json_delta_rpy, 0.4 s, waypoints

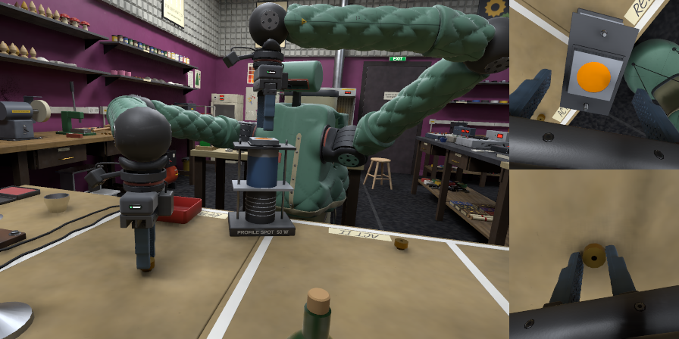R 933 69 26, 0 0 -100, -83 -56 0, 28. L 650 145 250, 0 0 -100, -82 -57 0, 96. Base. Camera 1277 449 280, -87 -45 -19, -47 88 4

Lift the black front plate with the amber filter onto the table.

{"right": {"position": {"x": 0.2, "y": -0.2, "z": -1.4}, "rotation": {"roll": -0.2, "pitch": 0.2, "yaw": 0.0}, "grip": 0.40}, "left": {"position": {"x": 1.1, "y": 0.6, "z": -40.9}, "rotation": {"roll": 0.0, "pitch": 0.1, "yaw": 0.0}}}
